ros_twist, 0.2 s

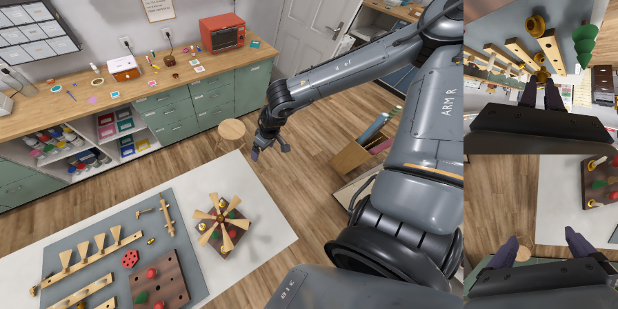R 370 -385 297, 0 0 -100, 0 100 0, 94. L 315 468 117, 54 54 -64, -70 71 0, 20. Base. Camera 209 -47 861, 37 -35 -86, -69 -72 0

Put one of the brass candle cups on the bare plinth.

right_twist: {linear: {x: 0.000, y: 0.000, z: 0.000}, angular: {x: 0.00, y: 0.00, z: 0.00}}
right_gripper: {position: 0.094}
left_twist: {linear: {x: -0.109, y: -0.212, z: 0.004}, angular: {x: -0.01, y: 0.01, z: -0.46}}
left_gripper: {position: 0.000}
cmd_vel: {linear: {x: 0.000, y: 0.000}, angular: {z: 0.00}}
